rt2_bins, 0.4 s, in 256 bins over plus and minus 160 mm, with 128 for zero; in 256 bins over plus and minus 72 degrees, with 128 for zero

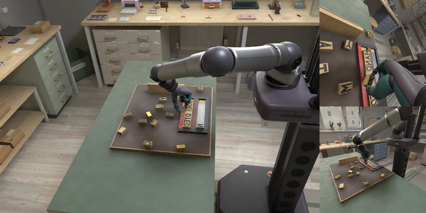R 468 -16 85, -11 24 -96, -69 -72 -10, 19, tips 15 23 124, 16 68 125, 7 45 63, -10 43 56, -22 42 51. Base. Camera 336 1000 901, 18 -77 -62, -98 -18 -7

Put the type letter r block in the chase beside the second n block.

0 78 155 127 130 126 73 244 129 129 128 128 127 128 128 128 128 128 128 128 128 128 128 128 128 128
